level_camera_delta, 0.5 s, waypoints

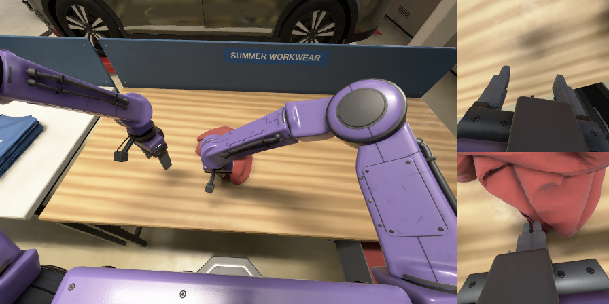R -27 610 340, 5 97 22, 100 -4 -7, 4. L -231 505 332, 0 100 0, 83 0 -56, 70. Base. Head 3 54. Camera 1471, 0 81 58, 100 0 0

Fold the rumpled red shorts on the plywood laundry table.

R519477471494477501498 L511513563500542500500 B500500499
